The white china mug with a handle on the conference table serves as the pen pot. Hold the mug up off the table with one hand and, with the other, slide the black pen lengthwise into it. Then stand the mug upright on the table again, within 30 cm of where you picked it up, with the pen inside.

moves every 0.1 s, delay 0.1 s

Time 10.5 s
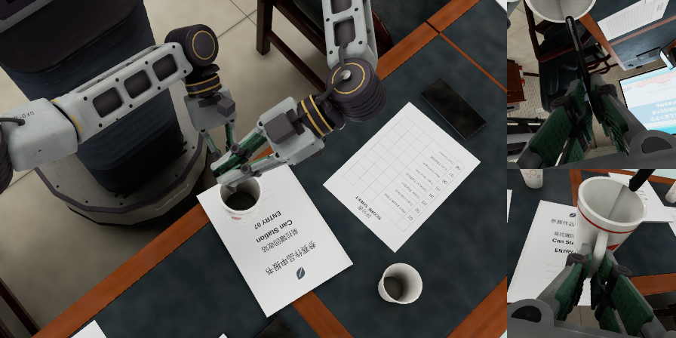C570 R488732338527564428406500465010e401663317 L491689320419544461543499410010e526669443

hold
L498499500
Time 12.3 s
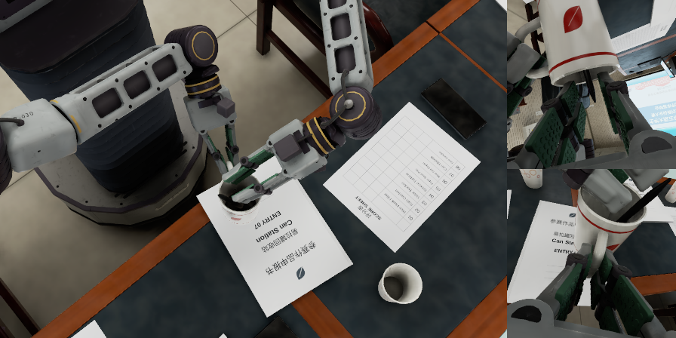C570 R488732338527564428406500465010e401663317 L495712322419544461544500410028e526678444

hold
L499497501
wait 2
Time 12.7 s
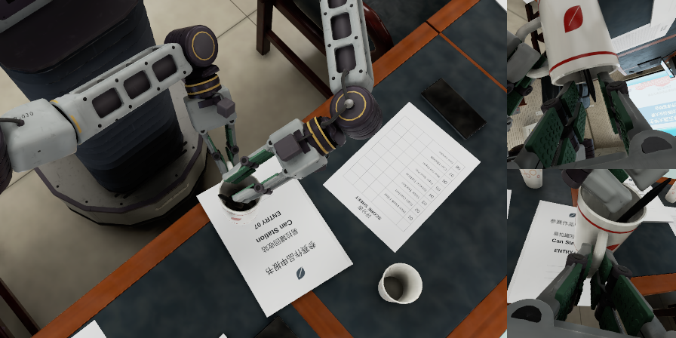C570 R488732338527564428406500465010e401663317 L496711322419544461544500410028e526678444

hold
R494498490 L507493504
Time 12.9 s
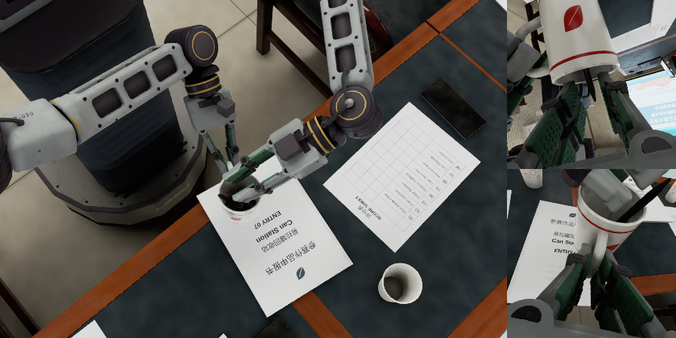C570 R488732338527564428406500465010e401663317 L496711322419544461544500410028e526678444

R490498478 L517487509500500500506
R487498468499502500500 L523482512
